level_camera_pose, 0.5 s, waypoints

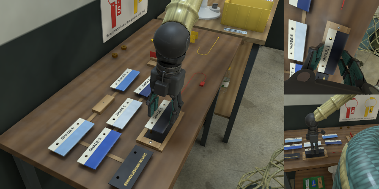R 78 513 583, 0 100 1, 89 1 -45, 55. Camera 580, 2 61 79, 100 -3 0
R520628396500600501589501455055

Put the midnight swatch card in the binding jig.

R520636396498600502589503455044
